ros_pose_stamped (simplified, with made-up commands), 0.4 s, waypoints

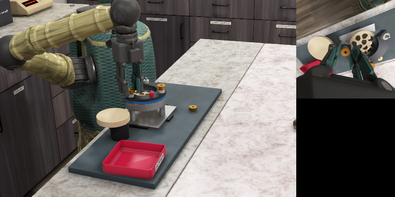R 774 -163 1161, 0 0 -100, -18 98 0, 33. Camera 2058 -535 1700, -87 29 -40, 34 94 -5
pose: {position: {x: 0.7741, y: -0.1627, z: 1.1605}, orientation: {x: 0.091, y: -0.996, z: -0.001, w: 0.002}}
gripper: {position: 0.0330}

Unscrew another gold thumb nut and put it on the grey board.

pose: {position: {x: 0.7746, y: -0.1629, z: 1.1610}, orientation: {x: -0.332, y: -0.943, z: 0.002, w: 0.001}}
